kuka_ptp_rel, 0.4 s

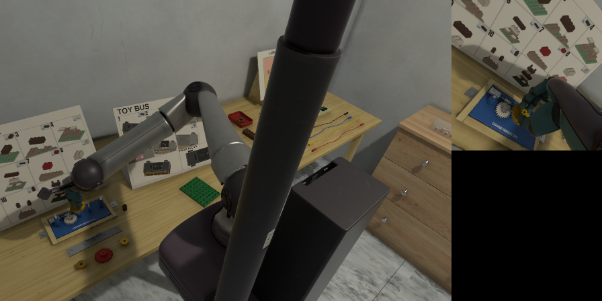R joints 20 86 66 105 47 -68 -78, 531 215 841, 0 0 -100, 100 0 0, 9, tips 14 34 124, 23 58 125, 6 58 125, -10 43 56, -22 42 51. Torso joints 755. Base. Camera -192 380 1621, 53 -59 -61, -66 -74 14

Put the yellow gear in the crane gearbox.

PTP_REL {A1 -0.29, A2 -0.11, A3 -0.42, A4 0.21, A5 -1.04, A6 -0.57, A7 0.69}
GRIP(0.0)
